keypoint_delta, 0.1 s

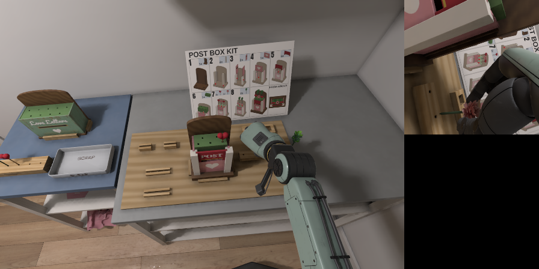R 163 603 377, 31 85 42, -63 -15 76, 11, tips 20 34 148, 21 76 150, 8 53 78, -13 50 69. Base. Camera 1506, -4 82 58, 100 5 0

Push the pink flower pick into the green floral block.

R490469489494499508508502490t500505499i500496499m500500500r500501500 B500500500
